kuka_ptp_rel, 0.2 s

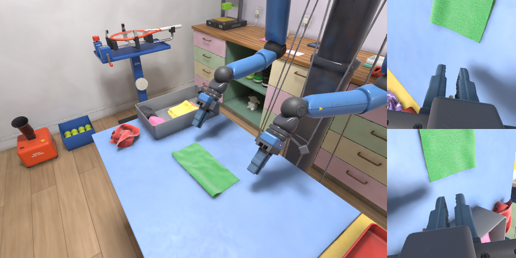R joints -3 -20 109 4 -49 -96, 455 -186 81, 65 9 -75, 75 8 66, 14. L joints -25 -18 108 -23 -55 -52, 447 123 82, 66 4 -75, -75 -8 -66, 18. Torso joints 777. Base. Camera 850 402 607, -42 -66 -62, -83 56 -3

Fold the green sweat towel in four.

R: PTP_REL {A1 -1.11, A2 0.78, A3 2.42, A4 -2.05, A5 -4.98, A6 6.81}
R: GRIP(20.9)
L: PTP_REL {A1 1.91, A2 -0.93, A3 3.37, A4 2.58, A5 -1.91, A6 -0.49}
L: GRIP(19.5)
